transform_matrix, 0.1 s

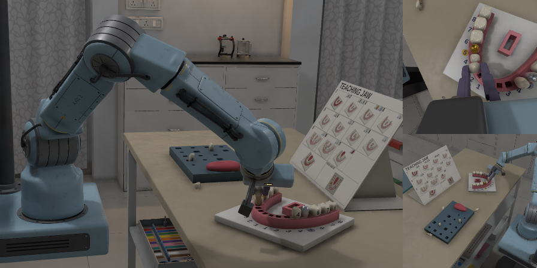R 491 -228 87, 23 65 -72, 94 -33 0, 18. Base. Camera 41 -1372 494, 26 94 -23, 96 -26 3
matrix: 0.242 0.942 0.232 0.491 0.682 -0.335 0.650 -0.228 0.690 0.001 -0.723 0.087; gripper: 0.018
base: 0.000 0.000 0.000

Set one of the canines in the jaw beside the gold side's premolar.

matrix: 0.233 0.942 0.241 0.492 0.684 -0.335 0.649 -0.228 0.692 0.013 -0.722 0.084; gripper: 0.013
